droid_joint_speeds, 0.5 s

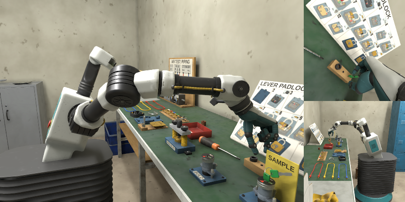R joints 2 125 63 -56 46 158, 600 -587 87, -5 -32 -95, 100 -7 -3, 12, tips 15 27 124, 16 66 126, 6 43 74, -10 40 66, -21 39 60. Torso joints 72. Base. Camera 63 -1036 365, 36 91 -19, 93 -37 -2

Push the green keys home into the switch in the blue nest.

[-0.17, 0.03, -0.11, 0.16, -0.08, -0.13, 0.87, 0.000, 0.000, 0.000, 0.000, 0.000, 0.000, 0.000, 0.000, 0.000, 0.000, 0.000, 0.000, 0.000, 0.000, 0.000, 0.000, 0.000, 0.000, 0.000]
